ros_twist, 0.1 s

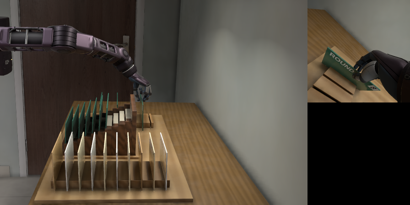R 668 -37 122, -1 0 -100, 100 0 -1, 10, tips 12 28 105, 20 51 106, 5 51 105, -8 34 55, -18 33 50. Base. Camera 567 -1555 521, 10 96 -26, 100 -9 4

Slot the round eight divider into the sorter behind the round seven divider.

twist: {linear: {x: 0.001, y: 0.001, z: -0.020}, angular: {x: 0.00, y: 0.00, z: 0.00}}
gripper: {position: 0.000}
thumb: {thumb_x: 0.000, thumb_y: 0.000, thumb_z: 0.000}
index: {index_x: 0.000, index_y: 0.000, index_z: 0.000}
middle: {middle_x: 0.000, middle_y: 0.000, middle_z: 0.000}
ring: {ring_x: 0.000, ring_y: 0.000, ring_z: 0.000}
little: {little_x: 0.000, little_y: 0.000, little_z: 0.000}
cmd_vel: {linear: {x: 0.000, y: 0.000}, angular: {z: 0.00}}
